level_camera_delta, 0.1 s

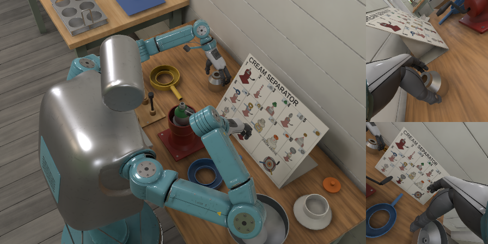R 136 1070 735, 0 100 0, 86 0 51, 96, tips 15 -12 123, 21 106 124, 4 106 125. L 129 1283 1214, 1 100 -1, -70 2 71, 80, tips 15 0 124, 22 -94 125, 4 -94 126. Base. Camera 1333, -1 80 61, 100 1 0

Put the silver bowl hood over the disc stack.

Rt500500500i500500500 L500511499500500500501t500500500i500500500m500500500
